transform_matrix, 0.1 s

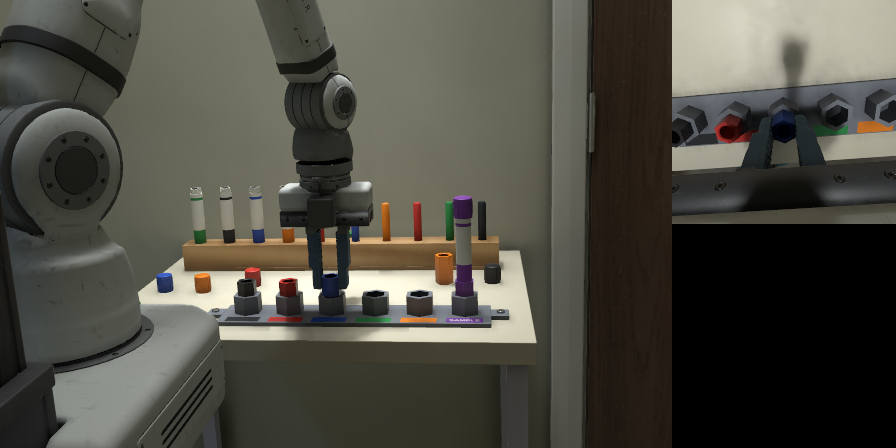R 392 -191 51, 0 0 -100, -1 -100 0, 21. Base. Camera -590 -374 353, 96 17 -23, 16 -99 -5
matrix: 1.000 -0.007 0.004 0.392 -0.007 -1.000 0.003 -0.191 0.004 -0.003 -1.000 0.051; gripper: 0.021
base: 0.000 0.000 0.000

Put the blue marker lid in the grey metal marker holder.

matrix: 1.000 -0.007 0.005 0.392 -0.007 -1.000 0.002 -0.191 0.005 -0.002 -1.000 0.046; gripper: 0.017
